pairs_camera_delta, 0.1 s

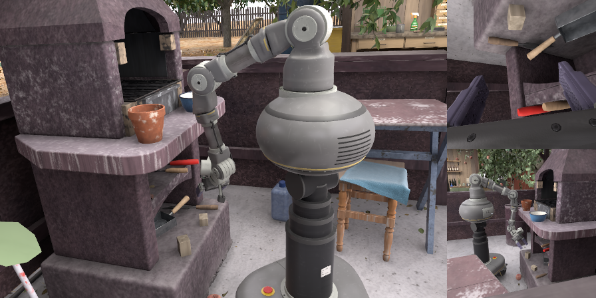R -57 171 1523, -26 46 85, -90 20 -38, 94. Camera 918, -6 -94 -35

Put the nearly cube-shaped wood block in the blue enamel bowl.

position x=+1 y=+24 z=+9
